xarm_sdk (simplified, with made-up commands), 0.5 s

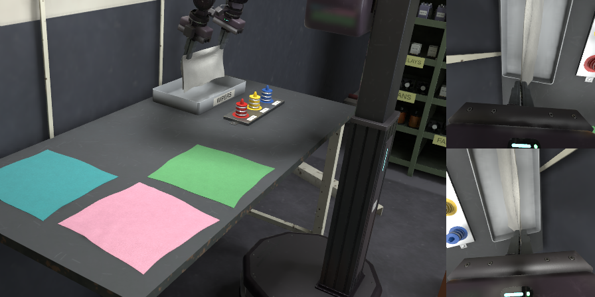R 538 -119 192, 27 0 -96, 96 -3 27, 3. L 545 92 193, 27 0 -96, -96 3 -27, 3. Base. Camera -446 1551 671, 44 -79 -43, -85 -52 8
right.set_servo_cartesian([537.9, -119.3, 192.4, 164.2, -0.5, 88.4])
right.set_gripper_position(21)
left.set_servo_cartesian([544.6, 92.3, 193.0, -164.4, 0.4, -91.6])
left.set_gripper_position(20)
base.move(0.0, 0.0, 0.0)

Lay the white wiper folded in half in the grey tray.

right.set_servo_cartesian([600.3, -133.2, 182.2, 158.9, -0.1, 89.7])
right.set_gripper_position(36)
left.set_servo_cartesian([601.7, 77.6, 182.4, -158.6, 0.1, -90.3])
left.set_gripper_position(34)
